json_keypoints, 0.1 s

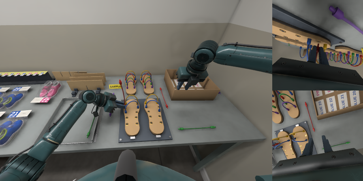R 509 -269 201, 28 -1 -96, -8 -100 -1, 30. L 528 42 65, 25 -73 -63, 95 32 0, 10. Base. Camera 113 -6 540, 75 -5 -66, -7 -100 0
{"right": {"points": [475.6, -267.0, 316.4, 511.1, -243.9, 201.4, 507.0, -293.6, 201.0]}, "left": {"points": [497.8, 129.6, 140.4, 542.3, 46.6, 64.6, 513.6, 36.8, 64.5]}, "base": [0.0, 0.0, 0.000]}

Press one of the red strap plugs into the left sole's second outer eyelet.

{"right": {"points": [475.5, -266.9, 316.5, 511.0, -243.8, 201.5, 507.0, -293.5, 201.0]}, "left": {"points": [497.7, 129.5, 131.5, 537.4, 44.9, 55.6, 518.5, 38.4, 55.5]}, "base": [-0.1, 0.1, 0.000]}
